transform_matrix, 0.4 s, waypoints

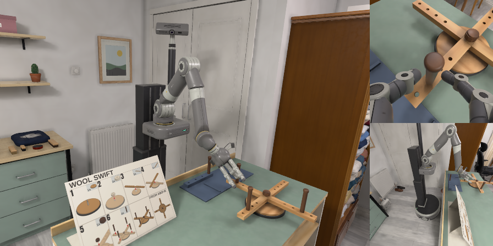R 624 59 120, 55 46 -70, 66 -75 3, 35, tips 0 -30 175, 30 123 158, 0 28 178, -30 122 159. Base. Camera 1265 -997 710, -69 68 -25, 70 72 4
matrix: 0.510 0.661 0.550 0.624 0.479 -0.750 0.457 0.059 0.714 0.030 -0.699 0.120; gripper: 0.035; thumb: 0.000 -0.030 0.175; index: 0.030 0.123 0.158; middle: 0.000 0.028 0.178; ring: -0.030 0.122 0.159
base: 0.000 0.000 0.000

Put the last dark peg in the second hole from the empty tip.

matrix: 0.510 0.661 0.550 0.621 0.479 -0.749 0.457 0.056 0.715 0.030 -0.699 0.123; index: 0.030 0.125 0.157; ring: -0.030 0.127 0.156
